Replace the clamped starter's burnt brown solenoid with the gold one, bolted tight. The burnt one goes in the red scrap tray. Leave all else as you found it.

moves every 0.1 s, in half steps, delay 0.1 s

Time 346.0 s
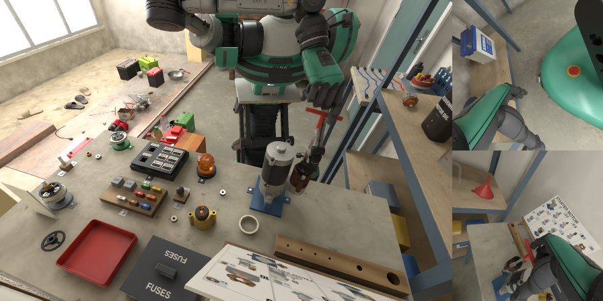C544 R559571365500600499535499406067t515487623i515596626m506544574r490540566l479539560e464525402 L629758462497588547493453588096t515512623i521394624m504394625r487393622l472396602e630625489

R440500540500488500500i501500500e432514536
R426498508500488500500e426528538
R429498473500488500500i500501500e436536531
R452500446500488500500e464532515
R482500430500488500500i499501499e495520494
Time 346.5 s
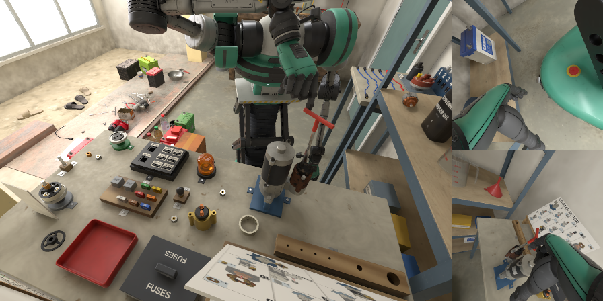C544 R544571369500600499545499411068t515487623i516596626m506544574r490540566l479539560e448531410 L629758462497588547493453588096t515512623i521394624m504394625r487393622l472396602e630625489

R516500432501488502500i499504499e522506476
R547498452500488500500i499506498
R561500484500488500500
R559498518498488501500i500504499
R538498547497488500500
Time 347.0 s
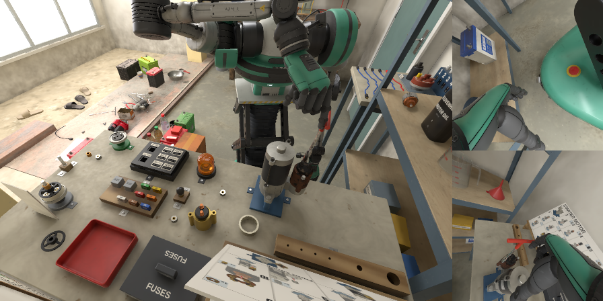C544 R552571357500600500555500417070t515487623i515601625m506544574r490540566l479539560e457531402 L629758462497588547493453588096t515512623i521394624m504394625r487393622l472396602e630625489

R510498566499488498500i500501500
R473498561500488500500i501498500e461504527
R444500542500488500500e440514540
R430500510500488500500i501497501e439526542
R429500476500488500500i500497501
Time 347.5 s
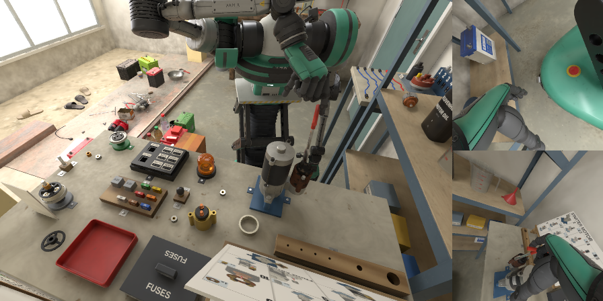C544 R548570370500600499564499423070t515487623i516601624m506544574r490540566l479539560e447534410 L629758462497588547493453588096t515512623i521394624m504394625r487393622l472396602e630625489

R449500446501488502500i500496501
R480498427501488502500i500496501
R515500431501488502500
R546500448500488500500i499498500
R563500480499488498500i499506499e546486465
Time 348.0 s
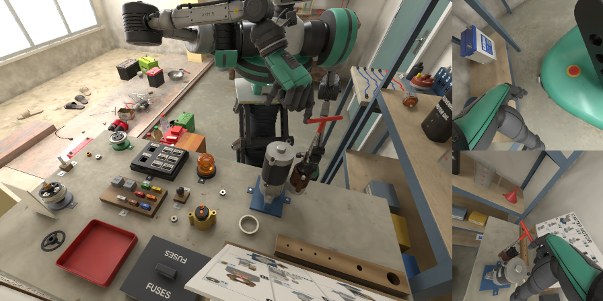C544 R542570356500600500573500432068t515487623i516596626m506544574r490540566l479539560e449538406 L629758462497588547493453588096t515512623i521394624m504394625r487393622l472396602e630625489

R562498516499488498500i499509498
R541498544498488501500i500509497
R512498562498488501500i500506497
R479498559499488498500i501505498
R448500544502486499500i501506498
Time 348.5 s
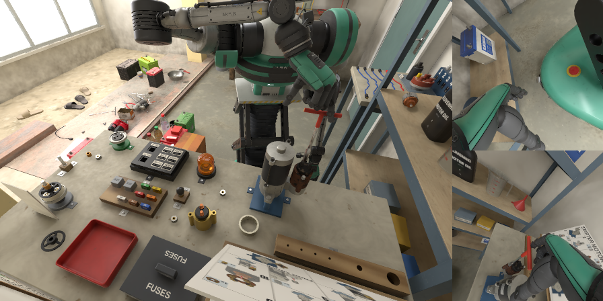C544 R552570363500600499580500440071t515487623i514603624m506544574r490540566l479539560e451536405 L629758462497588547493453588096t515512623i521394624m504394625r487393622l472396602e630625489

R431500512502488499500
R429500476500488500500e461522532
R449500449501488502500e486512511
R478500429501488502500
R514500429501488502500i500499500
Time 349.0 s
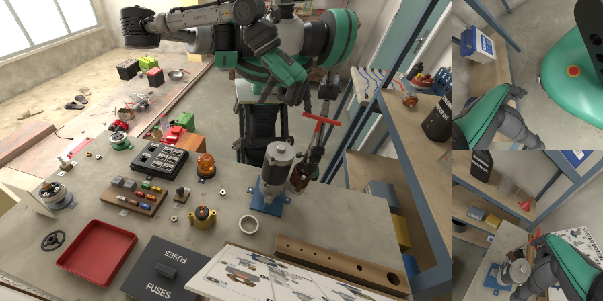C544 R537570360500600500587499450074t515487623i516609623m506544574r490540566l479539560e444541409 L629758462497588547493453588096t515512623i521394624m504394625r487393622l472396602e630625489

R545500443500488500500i500498500
R562498476498488501500
R561498511497488500500i499501499
R545498526499492498500e520486490
R519498518500496500500e504492499
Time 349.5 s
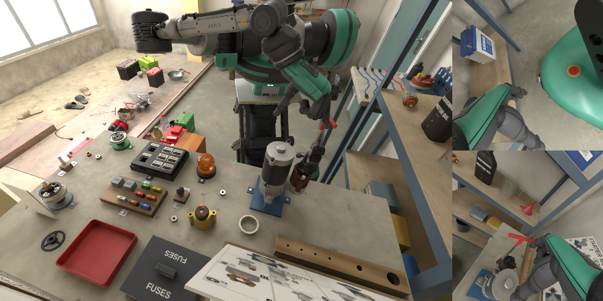C544 R549570353500600500592500461071t515487623i515602625m506544574r490540566l479539560e455540401 L629758462497588547493453588096t515512623i521394624m504394625r487393622l472396602e630625489

R503492498i500504499e508494497
R497480477
R512478476
R539484495
R544492509
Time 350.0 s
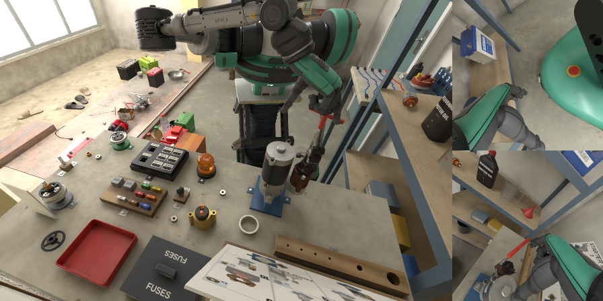C544 R552567350500600500592500462072t515487623i515606624m506544574r490540566l479539560e459538398 L629758462497588547493453588096t515512623i521394624m504394625r487393622l472396602e630625489

R524496509
R505498504499500498500
hold
hold
hold
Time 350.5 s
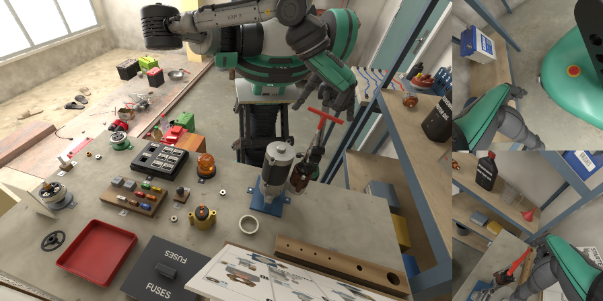C544 R557566352500600500592500462072t515487623i515606624m506544574r490540566l479539560e461537397 L629758462497588547493453588096t515512623i521394624m504394625r487393622l472396602e630625489

hold
hold
hold
hold
hold
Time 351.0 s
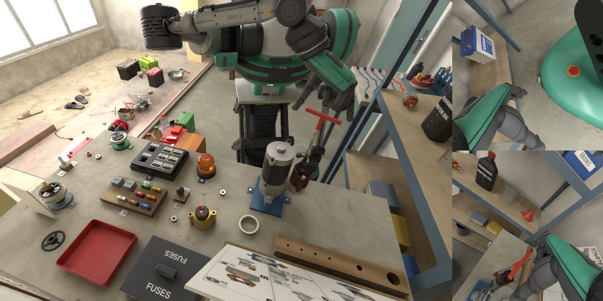C544 R557566352500600500592500462072t515487623i515606624m506544574r490540566l479539560e461537397 L629758462497588547493453588096t515512623i521394624m504394625r487393622l472396602e630625489

hold
hold
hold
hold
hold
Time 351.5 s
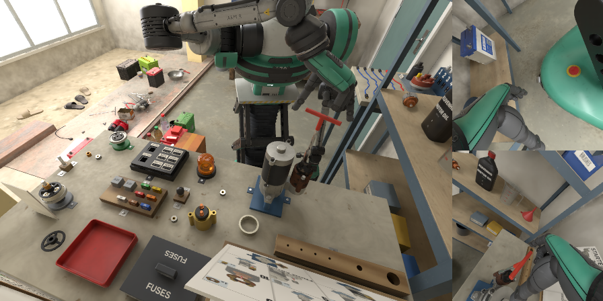C544 R557566352500600500592500462072t515487623i515606624m506544574r490540566l479539560e461537397 L629758462497588547493453588096t515512623i521394624m504394625r487393622l472396602e630625489

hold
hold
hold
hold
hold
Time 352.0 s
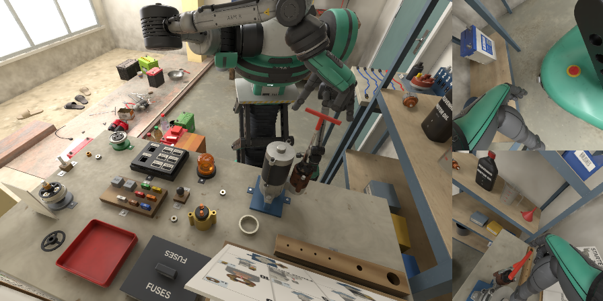C544 R557566352500600500592500462072t515487623i515606624m506544574r490540566l479539560e461537397 L629758462497588547493453588096t515512623i521394624m504394625r487393622l472396602e630625489

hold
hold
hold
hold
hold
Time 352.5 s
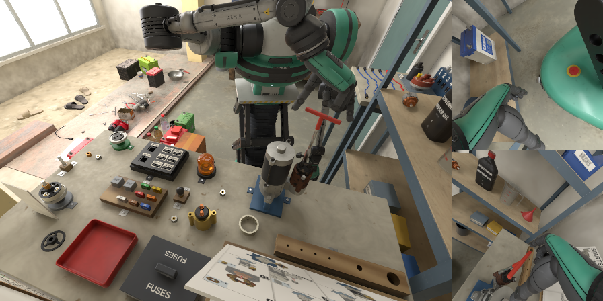C544 R557566352500600500592500462072t515487623i515606624m506544574r490540566l479539560e461537397 L629758462497588547493453588096t515512623i521394624m504394625r487393622l472396602e630625489

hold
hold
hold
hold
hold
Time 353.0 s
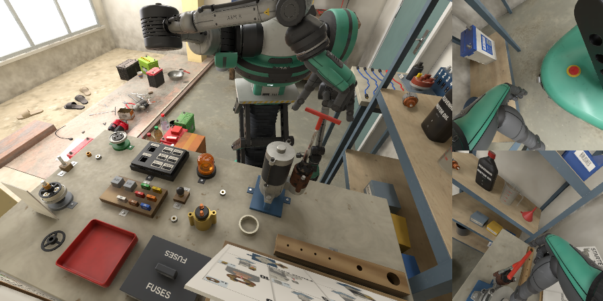C544 R557566352500600500592500462072t515487623i515606624m506544574r490540566l479539560e461537397 L629758462497588547493453588096t515512623i521394624m504394625r487393622l472396602e630625489

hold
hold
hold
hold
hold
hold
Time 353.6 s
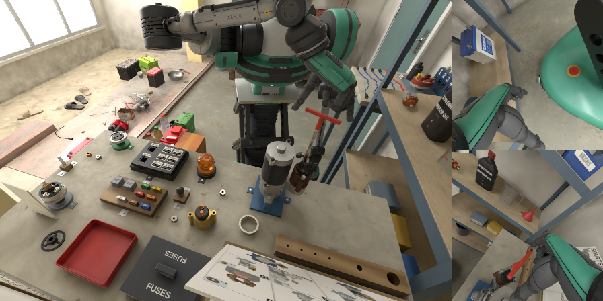C544 R557566352500600500592500462072t515487623i515606624m506544574r490540566l479539560e461537397 L629758462497588547493453588096t515512623i521394624m504394625r487393622l472396602e630625489

R501502502500512500500
R502504503500524500500
R504506505498530501500
R505506504498530501500
R505504504498530501500e506474508
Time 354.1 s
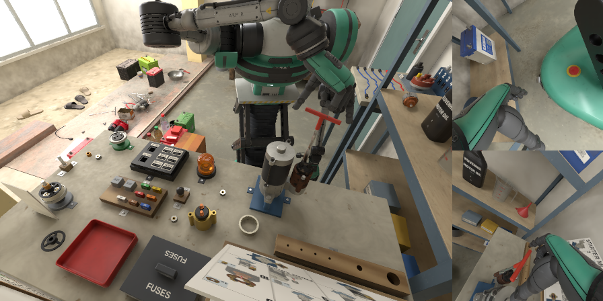C544 R557567352499600499584500446072t515487623i515606624m506544574r490540566l479539560e461534399 L629758462497588547493453588096t515512623i521394624m504394625r487393622l472396602e630625489

R505504504500528500500
R502502503500518500500
hold
R500500500
hold
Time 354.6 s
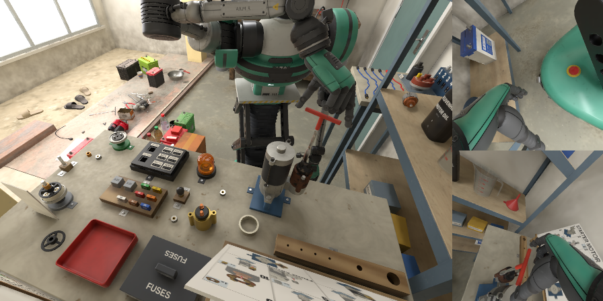C544 R558568353499600499574500433072t515487623i515606624m506544574r490540566l479539560e461531400 L629758462497588547493453588096t515512623i521394624m504394625r487393622l472396602e630625489

Rt500503501i500497501
Rt500508502i500492502
Rt500511501i500488501
Rt500512501i500486501
Rt500511500i500490500
Rt500504501i500496501
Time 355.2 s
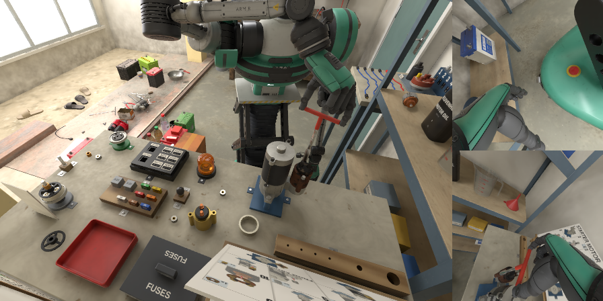C544 R558568353499600499574500433056t515498624i515594625m506544574r490540566l479539560e461531400 L629758462497588547493453588096t515512623i521394624m504394625r487393622l472396602e630625489

Rt501515502i501485502m500500498r500500498l500501498
Rt501526501i502473500m500500497r500500497l501500497
Rt501530500i502470499m500500497l501501497
Rt501530499i502470498m500500497r500500497l501501497
Rm500500497r500500497
Rm500500497l500500498
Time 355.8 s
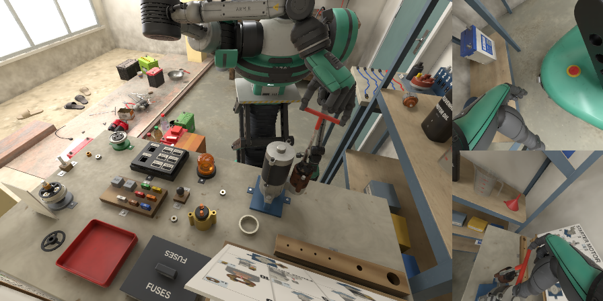C544 R558568353499600499574500433054t515499625i516593626m506544570r490540562l479540556e461531400 L629758462497588547493453588096t515512623i521394624m504394625r487393622l472396602e630625489

Rm500500497r500500497l500500498
hold
Rm500500497r500501497l500501498
hold
Rm500500497l500501498
Rm500501498r499501498
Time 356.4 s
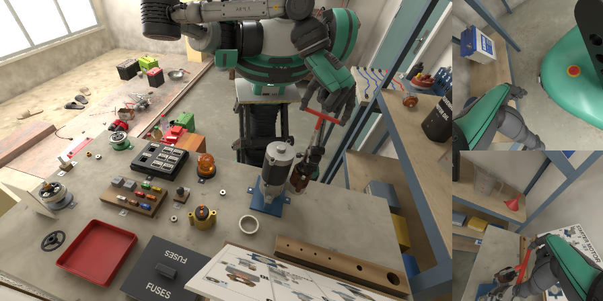C544 R558568353499600499574500433054t515499625i516593626m506544564r490541557l478541552e461531400 L629758462497588547493453588096t515512623i521394624m504394625r487393622l472396602e630625489

hold
hold
R500494500r500502499l500501500
R500490500
R500486500
R498486501
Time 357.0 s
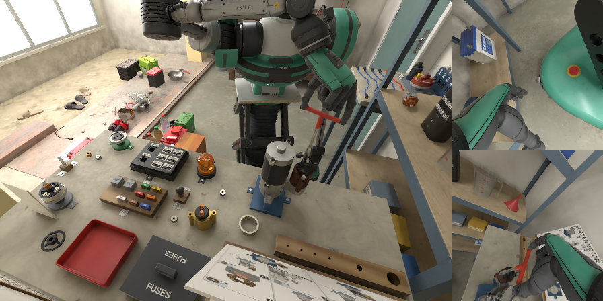C544 R558567353499600499574500433055t515499625i516593626m506545563r490543556l478542551e462531400 L629758462497588547493453588096t515512623i521394624m504394625r487393622l472396602e630625489

R498490501
R500494500
hold
hold
R500496500
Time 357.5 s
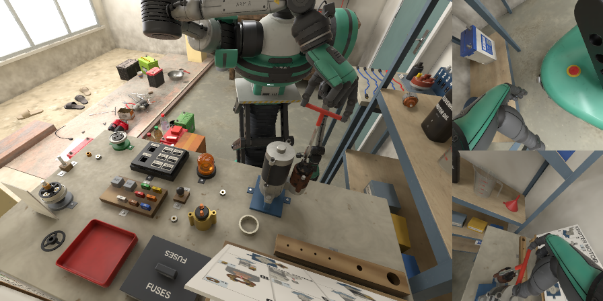C544 R558565353499600499574500433055t515499625i516593626m506545563r490543556l478542551e462530400 L629758462497588547493453588096t515512623i521394624m504394625r487393622l472396602e630625489

R501480502
R500462503
R498462504496508498500
R496472505490520497500
R493486508485532496500e494470522
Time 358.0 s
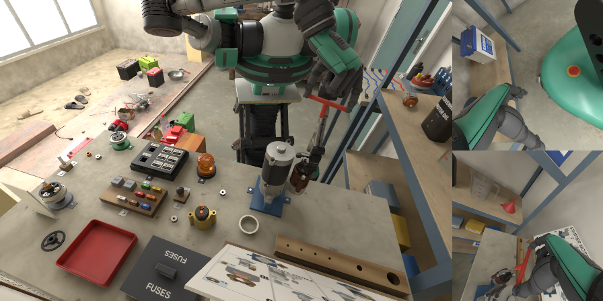C544 R558558353500600495570497428055t515499625i516592626m506545563r490543556l478542551e462527401 L629758462497588547493453588096t515512623i521394624m504394625r487393622l472396602e630625489

R494494512482542496500
R495500514481548494500
R498504514481548494500
R504506512480548493500t502530500
R506506511480548493500e542462506
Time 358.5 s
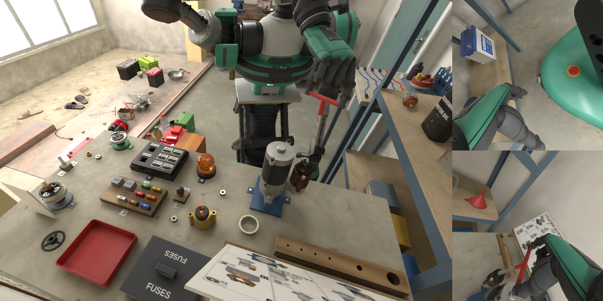C544 R557559355499597477533479408055t515499625i516592626m506545563r490543556l478542551e464519406 L629758462497588547493453588096t515512623i521394624m504394625r487393622l472396602e630625489

R508508511481548494500e555460503
R510508510481548494500e567464499
R513510508481548494500
R515510504481548494500
R516514501482544496500
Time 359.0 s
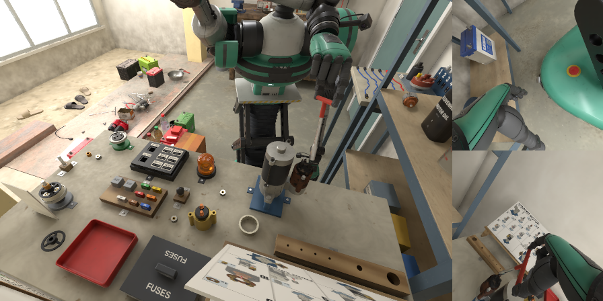C544 R559561357490592461490460409055t516499625i516592626m506545563r490543556l478542551e482511405 L629758462497588547493453588096t515512623i521394624m504394625r487393622l472396602e630625489

R514516499484538495500
R505522496490524497500
R495526494e518504497
R491528492
R492528493
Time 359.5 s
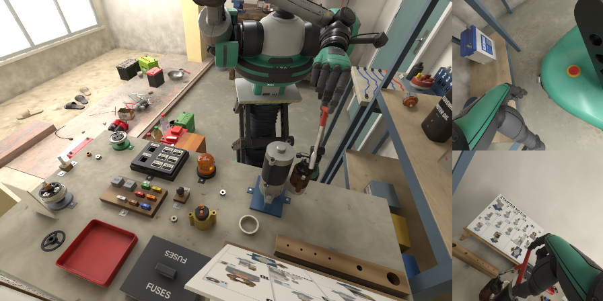C544 R559567355484588456473453416055t516498625i516592626m506545563r490543556l478542551e492511403 L629758462497588547493453588096t515512623i521394624m504394625r487393622l472396602e630625489

R496516495
hold
hold
hold
R498500501
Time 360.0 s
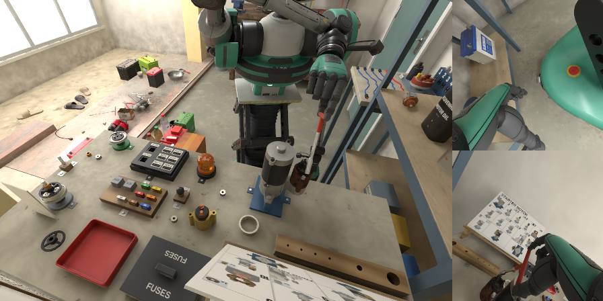C544 R559569355484589456473454416055t516498625i516592626m506545563r490543556l478542551e492512402 L629758462497588547493453588096t515512623i521394624m504394625r487393622l472396602e630625489

R496502501
R496504501
R494504499
R493504500
R493506500
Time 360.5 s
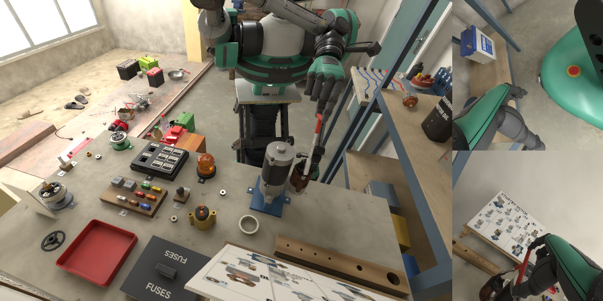C544 R558570355484589456473454416055t516498625i516592626m506545563r490543556l478542551e491512402 L629758462497588547493453588096t515512623i521394624m504394625r487393622l472396602e630625489

R494506499
hold
R498500501
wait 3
R500502500
hold
R500500500
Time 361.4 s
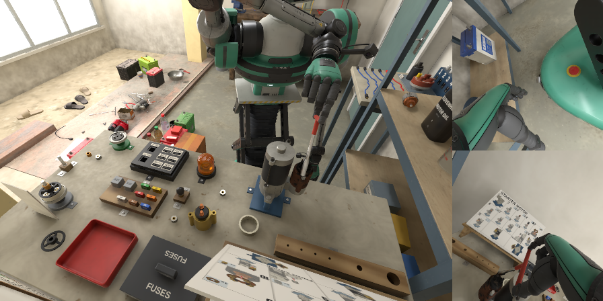C544 R557571355484589456473454416055t516498625i516592626m506545563r490543556l478542551e491513402 L629758462497588547493453588096t515512623i521394624m504394625r487393622l472396602e630625489

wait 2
R500500497
R504500495500500503500
R504500492501502504500
R500498490502502503500t503531500i501471499
R496494481509500498500
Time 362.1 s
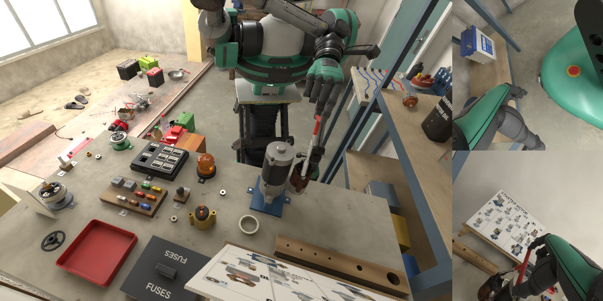C544 R558571354482589457473454415055t516498625i516592626m506545563r490543556l478542551e492513402 L629758462497588547493453588096t515512623i521394624m504394625r487393622l472396602e630625489

R490488470518500494500
R485486461524500492500
R485486456526500491500
R485490461521500491500t501532499
R489494468518500494500
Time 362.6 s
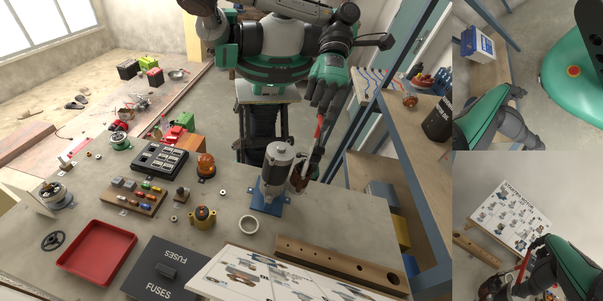C544 R555568346488597477471475408055t517498625i515591626m506545563r490543556l478542551e485516400 L629758462497588547493453588096t515512623i521394624m504394625r487393622l472396602e630625489

R493496478512500496500
R496500488
R499500496500500500500
hold
hold
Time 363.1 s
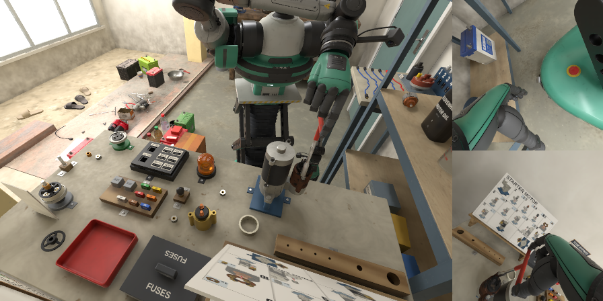C544 R554567343491598484470482406055t517498625i515592626m506545563r490543556l478542551e484518399 L629758462497588547493453588096t515512623i521394624m504394625r487393622l472396602e630625489

R499500498497498500500t500531499
R496500501497486500500
R493500500498474501500
R490500500498468501500
R491498502498468501500
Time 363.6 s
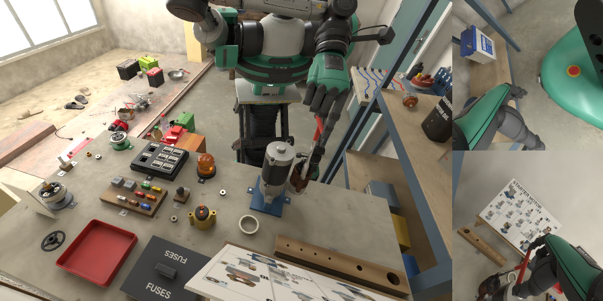C544 R553567343493598482486482403055t516499625i515592626m506545563r490543556l478542551e477519400 L629758462497588547493453588096t515512623i521394624m504394625r487393622l472396602e630625489

R491498502497468500500
R493500500497470500500
R496500501500480500500
hold
hold
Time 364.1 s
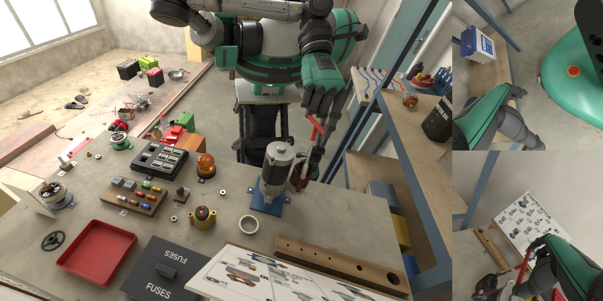C544 R552568343497598481506481402055t516499625i515592626m506545563r490543556l478542551e469522401 L629758462497588547493453588096t515512623i521394624m504394625r487393622l472396602e630625489

R502500499
R502500489507500500500
R501500479516502501500
R501500474518502501500
R501500474518500501500
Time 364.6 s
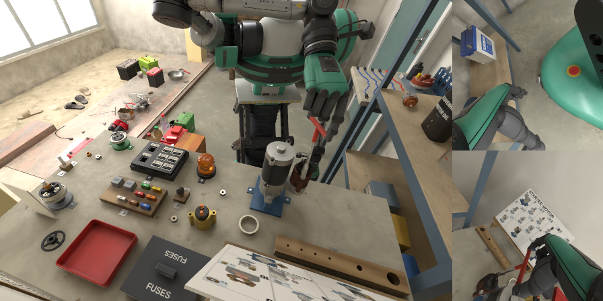C544 R552567340496599490505490401055t516499625i515592626m506545563r490543556l478542551e471523399 L629758462497588547493453588096t515512623i521394624m504394625r487393622l472396602e630625489

R501502479514500502500
R501504484510500500500
R500502493
hold
R500502500
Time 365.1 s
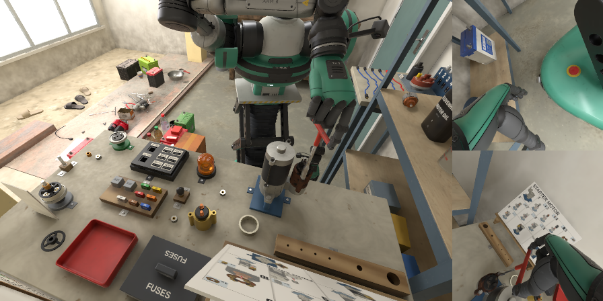C544 R552567337496600498506498400055t516499625i515592626m506545563r490543556l478542551e474524397 L629758462497588547493453588096t515512623i521394624m504394625r487393622l472396602e630625489

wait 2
R500496500
R501492502
R502490509496504501500
R502492516490508500500
R505496524484510502500
R507500530482512503500
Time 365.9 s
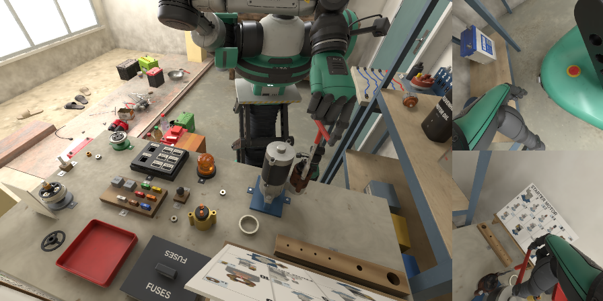C544 R553566339496600493502493400055t516499625i515592626m506545563r490543556l478542551e474522399 L629758462497588547493453588096t515512623i521394624m504394625r487393622l472396602e630625489

R509502531482514503500
R509504528482514503500
R511504527481514502500e522480506
R512506529481514502500e525478506
R512506529482514503500
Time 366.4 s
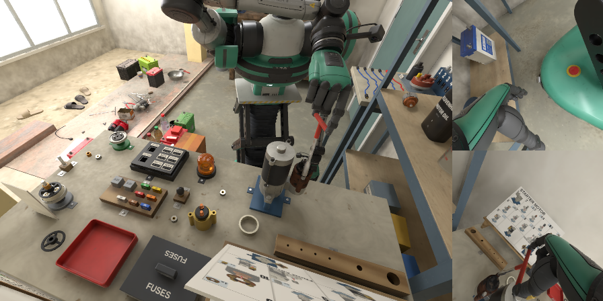C544 R555567346491597476490475404055t516499625i515592626m506545563r490543556l478542551e479518400 L629758462497588547493453588096t515512623i521394624m504394625r487393622l472396602e630625489

R512508529482516503500
R512510526482516503500
R512508526482514503500
R513510528482514503500
R513510523484514502500t500531499
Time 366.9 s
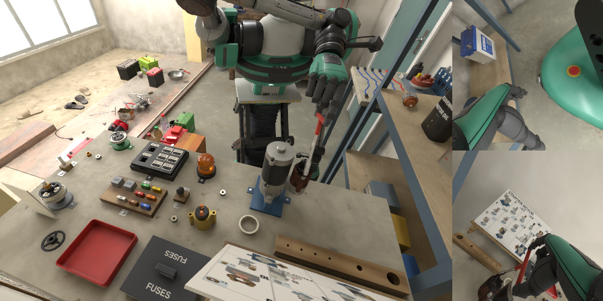C544 R558569353484591461478459412055t516499625i515592626m506545563r490543556l478542551e489515400 L629758462497588547493453588096t515512623i521394624m504394625r487393622l472396602e630625489

R508506514490508500500
hold
hold
hold
hold
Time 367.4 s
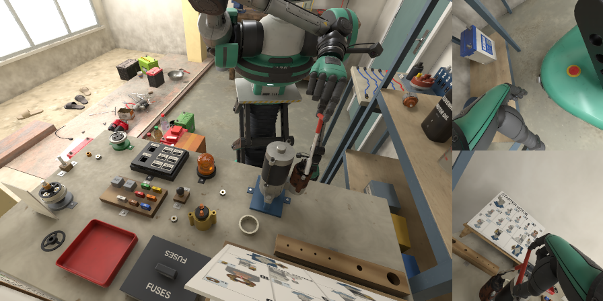C544 R559570355482588457474453416055t515499625i515592626m506545563r490543556l478542551e492514400 L629758462497588547493453588096t515512623i521394624m504394625r487393622l472396602e630625489

hold
R499502498
R496504498
R496504498
hold
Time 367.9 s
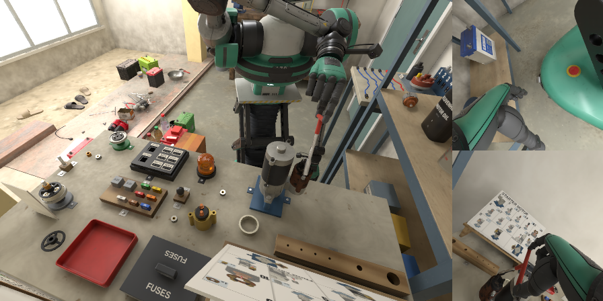C544 R559571354482588457474453415055t515499625i515592626m506545563r490543556l478542551e492515400 L629758462497588547493453588096t515512623i521394624m504394625r487393622l472396602e630625489

hold
R500500500
hold
hold
hold
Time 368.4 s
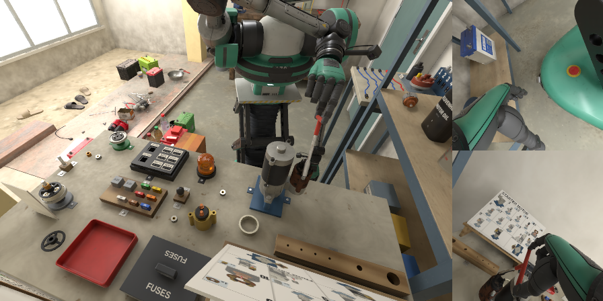C544 R558571354482588457474453415055t515499625i515592626m506545563r490543556l478542551e492515400 L629758462497588547493453588096t515512623i521394624m504394625r487393622l472396602e630625489

R499500498
hold
hold
Rt502531499i501471498
R500500500
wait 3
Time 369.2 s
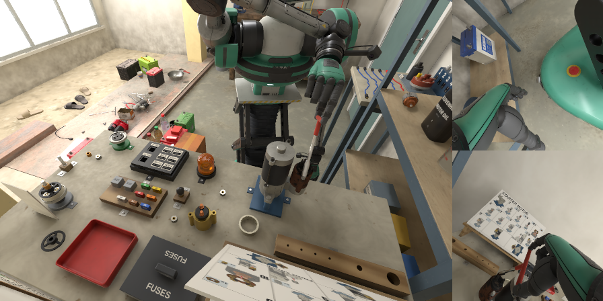C544 R558571354482588457474453415055t515499625i514593626m506545563r490543556l478542551e492515400 L629758462497588547493453588096t515512623i521394624m504394625r487393622l472396602e630625489

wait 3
R499502498
R496502498497502500500
R495500496499502498500
R496498491502500499500
R494492482508500497500
R490488470518500494500
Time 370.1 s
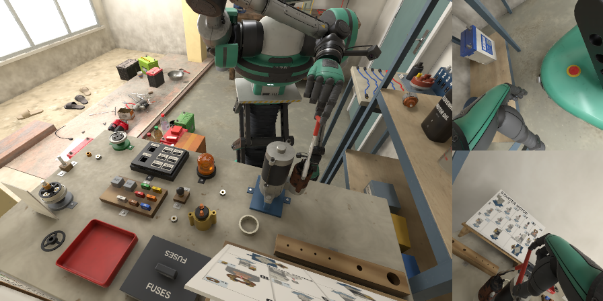C544 R558571353483589457473454415055t515499625i514592626m506545563r490543556l478542551e490515399 L629758462497588547493453588096t515512623i521394624m504394625r487393622l472396602e630625489

R488484461524500492500
R487486460527500492500
R488490464522500493500
R489492468518500494500
R493496478514500495500
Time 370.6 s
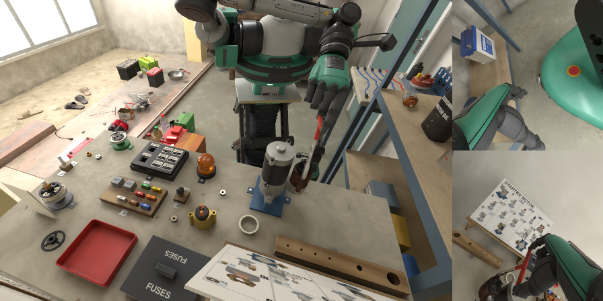C544 R555568345489597478470476408055t515499625i514592626m506545563r490543556l478542551e484519398 L629758462497588547493453588096t515512623i521394624m504394625r487393622l472396602e630625489

hold
Rt500531500
hold
hold
hold
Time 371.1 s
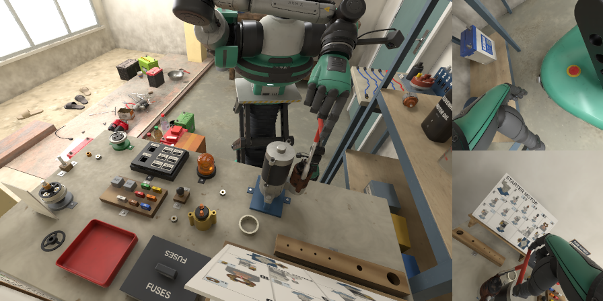C544 R554568343491598483470481407055t514499625i514592626m506545563r490543556l478542551e484520397 L629758462497588547493453588096t515512623i521394624m504394625r487393622l472396602e630625489

R497500500498492501500
R493500500498480501500
R491498502498470501500
R491500502500468500500
R493500500499468498500
